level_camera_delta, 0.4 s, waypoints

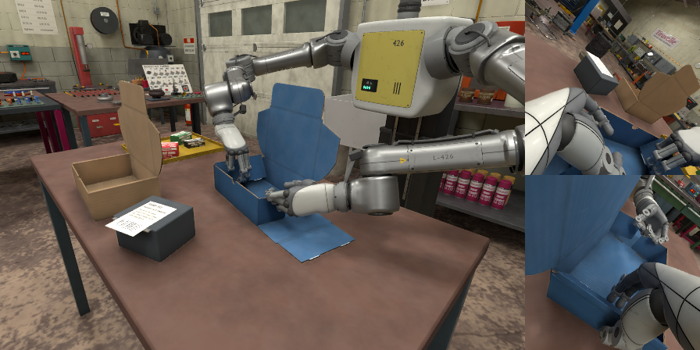R -78 340 849, -8 99 12, 52 15 -84, 37, tips 16 35 134, 26 89 136, 7 89 135, -11 46 70. L 43 306 665, -50 20 84, 84 -11 53, 14, tips 16 -30 122, 17 -73 124, 7 -47 80, -11 -43 71. Base. Camera 383, 0 38 93, 100 -1 0

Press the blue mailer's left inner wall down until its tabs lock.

R496496503485501487484t501513496i499494499m500493499r500499498 L501506499502500498502t500500500i494498499m500500501r500500500 B500500500
